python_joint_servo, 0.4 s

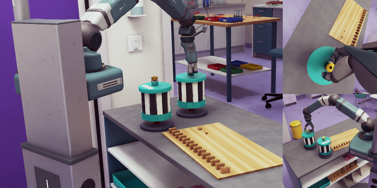R joints -2 55 67 57 137, 714 35 219, 42 43 -80, -56 -57 -60, 25, tips 16 27 124, 23 67 96, 4 68 101. Torso joints 767. Base. Camera -900 -1119 628, 71 65 -25, 66 -75 -6
arm.servo_j([-0.035, 0.967, 1.171, 1.003, 2.383])
arm.gripper.move(0.025)
arm.move_thumb(0.016, 0.027, 0.124)
arm.move_index(0.023, 0.067, 0.096)
arm.move_middle(0.004, 0.068, 0.101)
torso.move(0.767)
base.move(0.000, 0.000, 0.000)

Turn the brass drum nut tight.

arm.servo_j([0.000, 1.037, 1.036, 1.069, 1.392])
arm.gripper.move(0.030)
arm.move_thumb(0.015, 0.023, 0.125)
arm.move_middle(0.004, 0.069, 0.101)
